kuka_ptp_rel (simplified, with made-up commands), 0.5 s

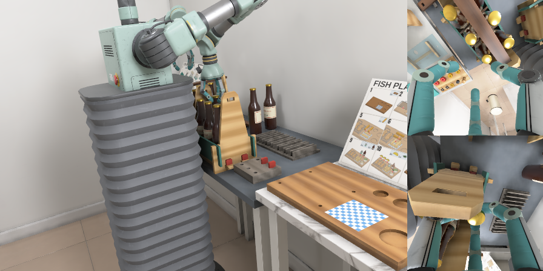R joints 114 7 -115 129 -109 69 -61, 330 5 237, 7 4 -100, 94 -35 5, 21, tips 0 -18 145, 16 10 146, -17 10 146. L joints 105 70 -85 130 -116 124 -71, 346 320 348, 0 -3 -100, 0 -100 3, 63, tips 0 39 147, 34 -20 147, -34 -20 147. Torso joints 496. Base. Camera -294 -1220 538, 39 87 -31, 89 -44 -11

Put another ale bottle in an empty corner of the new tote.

R: PTP_REL {A1 -0.17, A2 -0.33, A3 -0.36, A4 -0.41, A5 -0.03, A6 0.17, A7 -0.26}
R: GRIP(8.6)
R: SET_thumb({thumb_x 0.0, thumb_y -27.2, thumb_z 16.4})
R: SET_index({index_x 35.8, index_y 17.4, index_z 27.9})
R: SET_middle({middle_x -36.5, middle_y 21.6, middle_z 29.0})
L: PTP_REL {A1 -4.62, A2 -9.10, A3 0.32, A4 -4.95, A5 -2.30, A6 -3.09, A7 11.98}
L: GRIP(51.6)
L: SET_thumb({thumb_x 0.0, thumb_y -5.8, thumb_z 0.3})
L: SET_index({index_x -5.0, index_y 3.9, index_z 0.0})
L: SET_middle({middle_x 5.6, middle_y 3.1, middle_z 0.0})
